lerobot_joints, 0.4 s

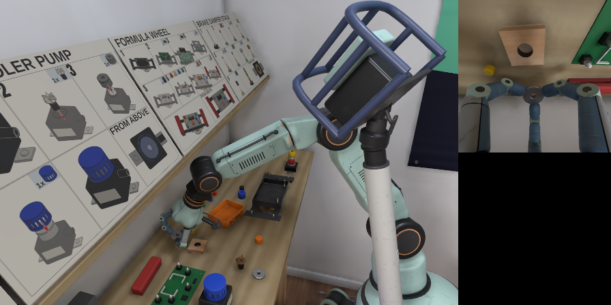R joints -48 16 87 -27 46 -24, 476 407 43, 40 18 -90, 5 97 22, 28, tips 0 -24 131, 18 10 131, -19 11 131. Torso joints 26. Base. Camera -172 880 691, 60 -67 -43, -76 -65 -4
{"j1.pos": -47.9, "j2.pos": 16.0, "j3.pos": 86.7, "j4.pos": -26.9, "j5.pos": 45.7, "j6.pos": -24.4, "grip.pos": 20, "thumb_x.pos": 0.0, "thumb_y.pos": -24.1, "thumb_z.pos": 131.4, "index_x.pos": 18.1, "index_y.pos": 10.4, "index_z.pos": 131.2, "middle_x.pos": -18.6, "middle_y.pos": 11.0, "middle_z.pos": 131.1, "t1.pos": 26.5, "forward.pos": 0.0, "left.pos": 0.0, "turn_left.pos": 0.0}

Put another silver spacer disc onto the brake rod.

{"j1.pos": -41.1, "j2.pos": 2.9, "j3.pos": 100.0, "j4.pos": -23.8, "j5.pos": 39.6, "j6.pos": -32.1, "grip.pos": 10, "thumb_x.pos": 0.0, "thumb_y.pos": -20.9, "thumb_z.pos": 129.7, "index_x.pos": 13.6, "index_y.pos": 8.4, "index_z.pos": 128.8, "middle_x.pos": -14.2, "middle_y.pos": 8.1, "middle_z.pos": 129.0, "t1.pos": 26.5, "forward.pos": 0.0, "left.pos": 0.0, "turn_left.pos": 0.0}
